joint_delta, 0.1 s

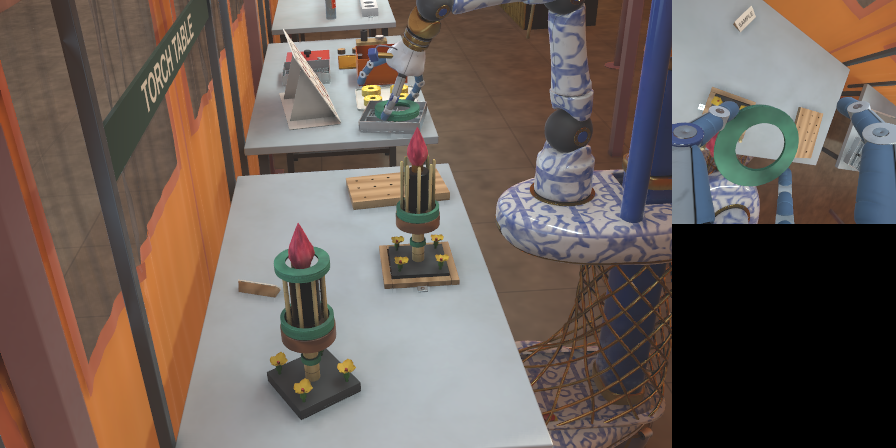R joints -21 2 1 90 -24 73 121, 505 73 425, 38 -27 -88, -14 -96 24, 118, tips 0 -64 147, 63 36 147, -55 34 148. Torso joints 529. Base. Camera 618 1648 985, 1 -87 -49, -100 2 -6

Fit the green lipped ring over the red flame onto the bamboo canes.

R468486526512480540593486t500504500i500500500m503496501 B500500500
